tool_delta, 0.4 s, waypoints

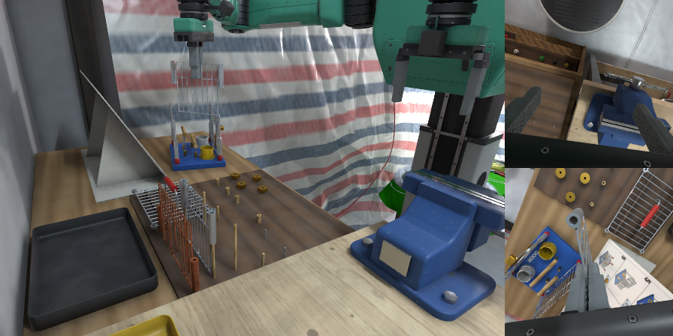R -134 96 819, 0 100 -1, -33 -1 -94, 2. L 313 104 568, 0 100 0, 59 0 -81, 110. Base. Camera 387, 1 39 92, 100 -2 0

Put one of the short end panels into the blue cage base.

R420380484501500464498 L500500500 B500500500
